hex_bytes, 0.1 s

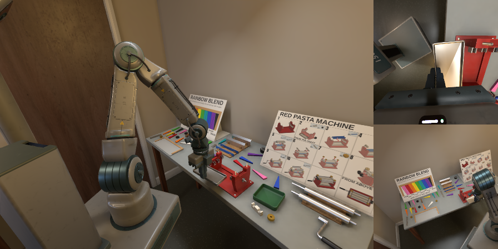R 11 496 604, -1 100 0, 75 1 66, 2. Base. Camera 1371, -5 38 92, 99 13 0

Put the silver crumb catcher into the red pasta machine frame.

7E58118A980B810819FFF800800800
